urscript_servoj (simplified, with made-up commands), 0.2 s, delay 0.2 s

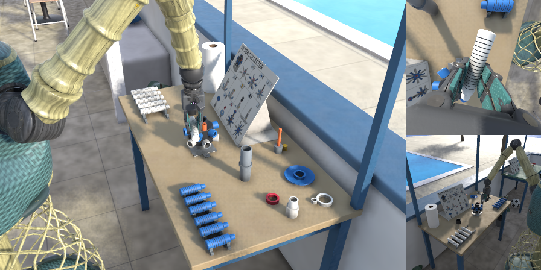R joints 156 32 -9 126 -50 -33 -16, 553 -421 983, 0 1 -100, -62 79 0, 27. Torso joints 672. Base. Camera -446 -1095 1775, 69 44 -57, 53 -85 -2
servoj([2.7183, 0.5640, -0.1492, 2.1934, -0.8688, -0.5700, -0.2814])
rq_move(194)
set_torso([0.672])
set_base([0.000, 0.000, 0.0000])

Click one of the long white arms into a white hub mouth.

servoj([2.6152, 0.6977, -0.1998, 2.0847, -1.0067, -0.5486, -0.5397])
rq_move(255)
set_base([0.000, 0.000, -0.0004])
